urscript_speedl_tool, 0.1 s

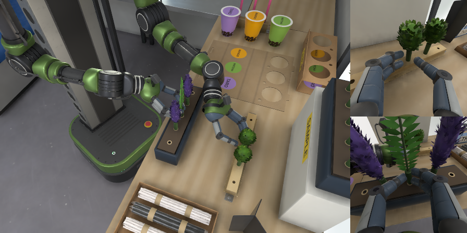R 0 651 515, 81 36 -46, -49 0 -87, 5, tips 0 -12 144, 12 11 146, -12 11 146. L 184 691 426, 56 34 -75, -80 0 -60, 21, tips 0 19 145, 12 -18 147, -12 -18 146. Base. Camera 1524, -2 80 60, 100 3 0

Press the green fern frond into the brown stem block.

speedl(in_tool([0.000, 0.000, 0.000, 0.00, 0.00, 0.00]), a=5) # right
rq_move(255) # right
set_thumb([0.000, 0.000, 0.000]) # right
set_index([0.000, 0.000, 0.000]) # right
set_middle([0.000, 0.000, 0.000]) # right
speedl(in_tool([0.000, 0.000, 0.000, 0.00, 0.00, 0.00]), a=5) # left
rq_move(214) # left
set_thumb([0.000, 0.000, 0.000]) # left
set_index([0.000, 0.000, 0.000]) # left
set_middle([0.000, 0.000, 0.000]) # left
set_base([0.000, 0.000, 0.00])
